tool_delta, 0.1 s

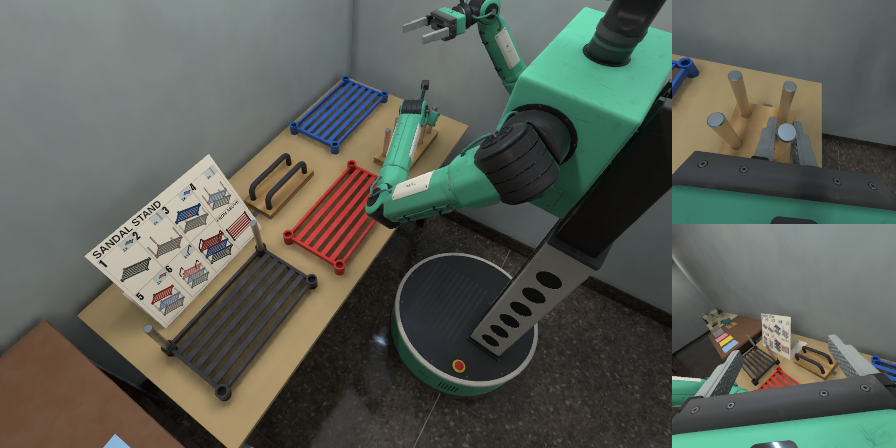R 224 574 1060, -93 15 -34, -30 24 92, 110. L 329 918 1128, 41 63 66, 84 1 -54, 19. Base. Camera 1074, 0 82 58, 100 0 0

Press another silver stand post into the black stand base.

R500499500500500500500 L488497459505501495483
